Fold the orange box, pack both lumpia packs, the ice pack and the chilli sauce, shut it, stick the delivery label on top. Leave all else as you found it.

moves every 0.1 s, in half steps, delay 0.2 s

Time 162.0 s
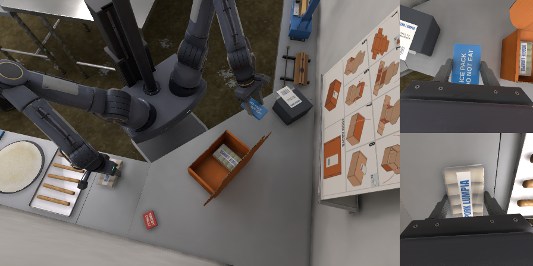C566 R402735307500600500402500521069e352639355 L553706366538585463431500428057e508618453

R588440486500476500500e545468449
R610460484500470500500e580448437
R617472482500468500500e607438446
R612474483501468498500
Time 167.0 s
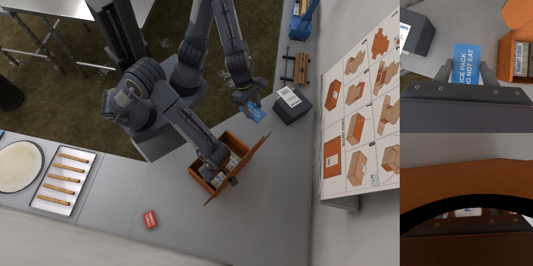C566 R509728306500600500430500428080e458630348 L550707362538585464431500428057e507617449

R469394492500502500486e447470509 L434504408
R443432469497508497500e441472502 L434504408
R414480446491516495500 L438502411
R403510436490518493500 L443502419
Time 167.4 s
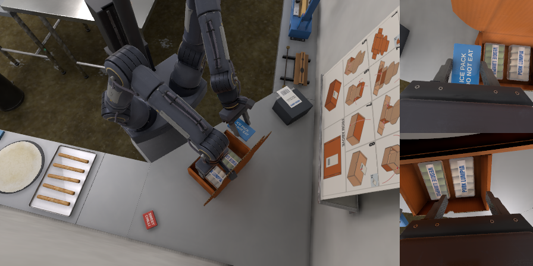C566 R505705305501600500429500429080e448623351 L536708342539585464431500428057e498614428

R403522436490518493500 L455500438498502499500
R401526435489516495500 L468500456
R401528435489516495500 L481500475
R405526437489516495500 L491498489
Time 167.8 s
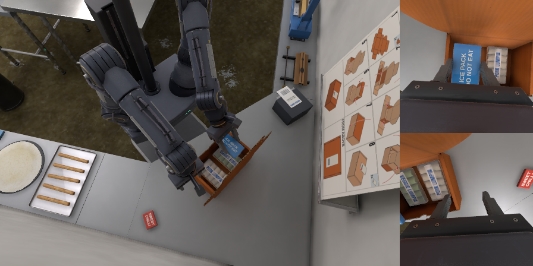C566 R484708291506600492421500439066e434618349 L525709325538585463431500428057e490616413

R403526434489518495500e470500482
R403522434489518495500
R405518437489518495500
R417518445489518495500
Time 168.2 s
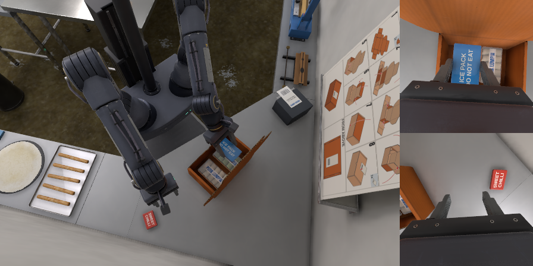C566 R463714276509598484414499449066e425617345 L523709323538585463430500428057e488617410

R434522456491516495500
R460524473493512496500
R483522488494508498500
hold
